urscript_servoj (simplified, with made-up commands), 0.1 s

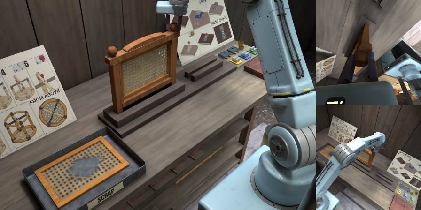R joints 21 35 13 71 -33 89 -169, 627 -138 307, 0 1 -100, -72 -70 -1, 29. Torso joints 524. Base. Camera -98 618 779, 58 -52 -63, -67 -74 0
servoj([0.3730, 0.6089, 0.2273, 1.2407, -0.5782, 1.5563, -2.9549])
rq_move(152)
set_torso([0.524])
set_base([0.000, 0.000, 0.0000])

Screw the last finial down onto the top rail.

servoj([0.3600, 0.6044, 0.2083, 1.2463, -0.5694, 1.5539, -2.8751])
rq_move(255)
set_base([0.000, 0.000, -0.0001])
